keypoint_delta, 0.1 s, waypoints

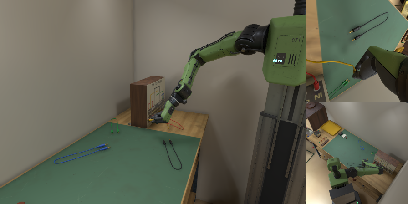R 6 380 941, -80 45 40, -6 60 -79, 0, tips 12 34 126, 16 55 126, 6 44 66, -10 42 59. Base. Camera 478, 0 28 96, 100 -1 0

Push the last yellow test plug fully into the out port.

R513513534525483546520488551t504514496i501491498m500501499r500500499 B500500499
